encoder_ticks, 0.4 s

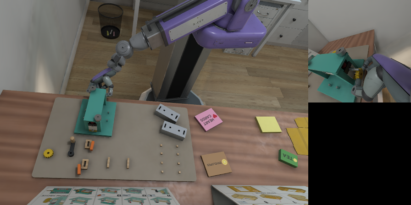R joints 82 63 41 63 -31 -1, 263 -577 34, 84 -3 -55, -21 -94 -26, 6, tips 17 29 103, 18 67 105, 7 33 70, -8 28 64, -17 31 56. Torso joints 697. Base. Camera 785 -605 766, -53 28 -81, 23 96 18
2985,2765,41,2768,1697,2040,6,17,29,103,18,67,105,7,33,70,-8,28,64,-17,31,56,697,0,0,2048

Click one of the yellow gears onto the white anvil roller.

2986,2764,40,2769,1696,2038,0,18,36,101,20,58,102,7,33,69,-8,29,63,-16,31,57,697,0,0,2048
